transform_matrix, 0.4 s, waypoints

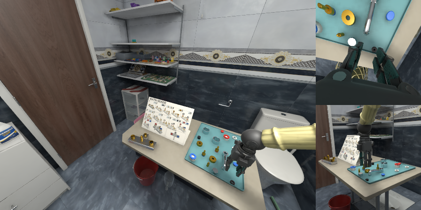R 459 -414 110, 1 1 -100, -56 -83 -2, 39. Base. Camera 140 -2 703, 86 0 -51, 0 -100 0
matrix: 0.832 -0.555 0.012 0.459 -0.556 -0.831 0.014 -0.414 0.002 -0.019 -1.000 0.110; gripper: 0.039
base: 0.000 0.000 0.000

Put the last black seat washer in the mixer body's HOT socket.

matrix: 0.831 -0.556 0.006 0.445 -0.556 -0.831 -0.002 -0.444 0.006 -0.002 -1.000 0.085
